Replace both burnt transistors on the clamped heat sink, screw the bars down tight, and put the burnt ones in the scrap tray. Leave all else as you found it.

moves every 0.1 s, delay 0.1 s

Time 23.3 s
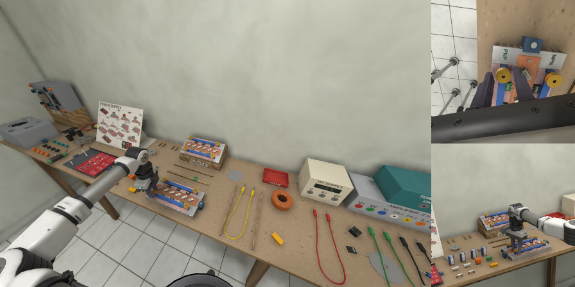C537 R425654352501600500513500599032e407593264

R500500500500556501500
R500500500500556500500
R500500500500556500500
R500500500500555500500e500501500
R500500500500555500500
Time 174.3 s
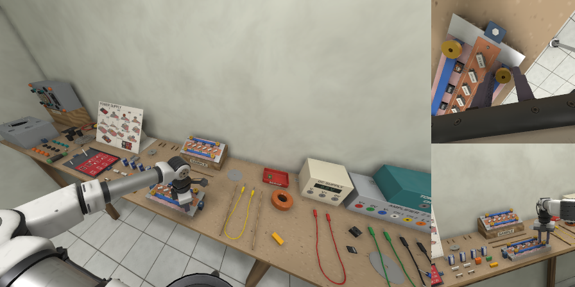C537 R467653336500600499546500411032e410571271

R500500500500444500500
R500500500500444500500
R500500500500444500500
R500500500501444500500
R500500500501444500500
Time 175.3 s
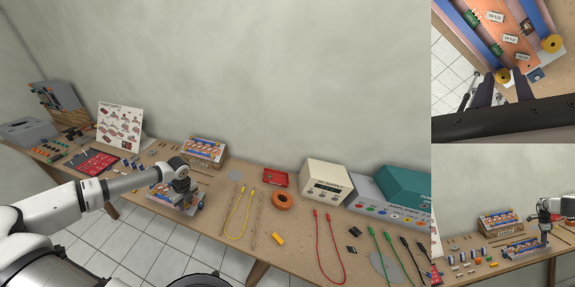C537 R467653336500600500564500576032e410568271

R500500500500444500500
R500500500500448500500
R500500500500466500500
R500500500500486500500
hold
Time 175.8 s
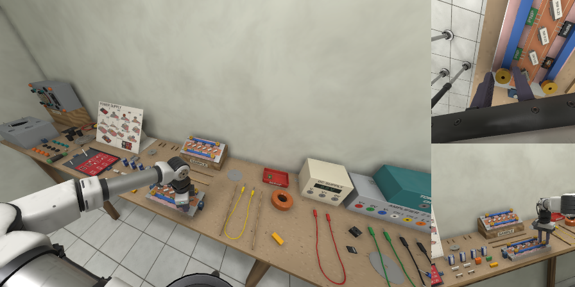C537 R467653336500600500483500599032e411566271

R500500500500500500468
hold
hold
hold
hold
hold
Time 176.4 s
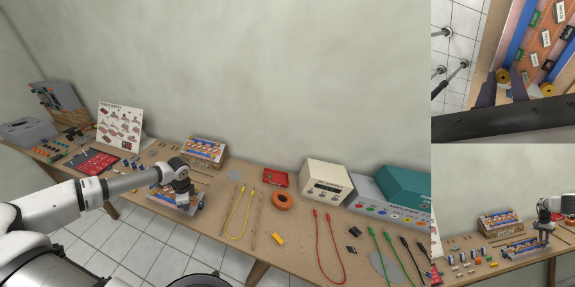C537 R467653336500600500481500598022e411566271

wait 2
R500500500500522500500
R500500500500544500500
R500500500500555500500e498507499
R500500500500555500500
R500500500500556500500
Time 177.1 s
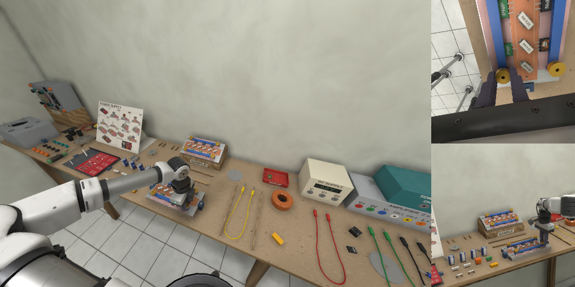C537 R467653336500600500538500593022e410568270

R500500500500556500500
R500500500500556500500
R500500500500556500500
R500500500500556500500
R500500500500556500500
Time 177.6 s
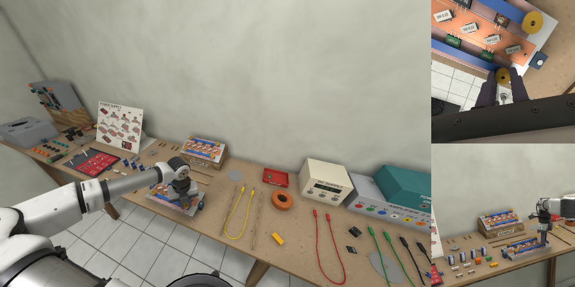C537 R467653336500600500598500520022e410570271

R500500500500556500500
R500500500500556500500
R500500500500556500500e498505498
R500500500500556500500
R500500500500555500500
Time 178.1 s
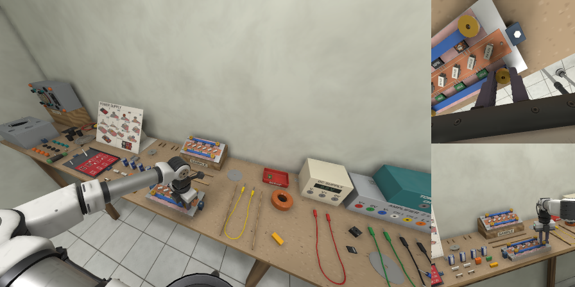C537 R467653336500600500571500429022e409571270

R499500500500555500500
R499500500500556500500
R499500500500556500500
R499500500500556500500
R499500500500556500500
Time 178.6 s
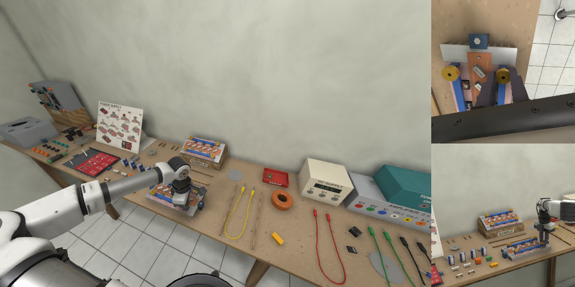C537 R467653336500600500481500402022e409572270

R499500501500556500500
R499500501500556500500
R499500501500556500500
R499500501500556500500
R499500501500556500500
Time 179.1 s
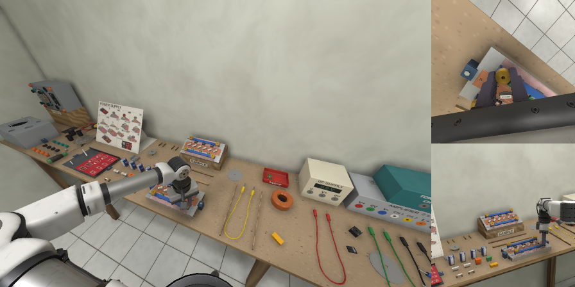C537 R467653336500600500408500461022e409573270

R500500501500556500500
R500500501500556500500
R500500501500552500510
R500499501500534500500
hold
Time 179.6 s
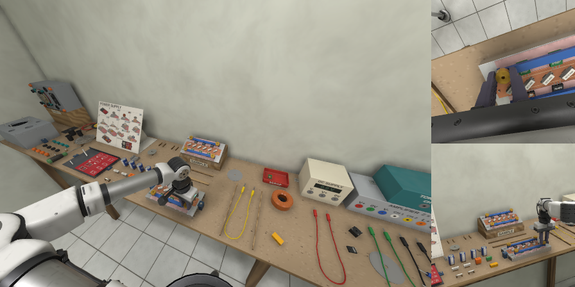C537 R467653336500600500414500552022e409573270

R500500500
R500501500500500500500
hold
R500500500
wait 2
R500500500500478500500e499503499
